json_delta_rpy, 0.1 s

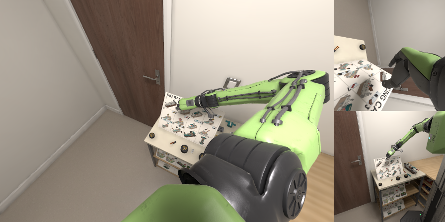R 435 -423 294, 52 -27 -81, 50 87 3, 32, tips 15 14 124, 16 79 126, 6 44 73, -10 40 65. Base. Head -38 52. Camera 109 -47 883, 49 -38 -79, -61 -79 0

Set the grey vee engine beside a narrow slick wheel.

{"arm": {"position": {"x": 5.3, "y": -22.3, "z": 2.2}, "rotation": {"roll": 0.3, "pitch": -0.8, "yaw": -2.4}, "grip": 0.38, "index": {"index_x": 0.1, "index_y": 1.0, "index_z": 0.0}}}
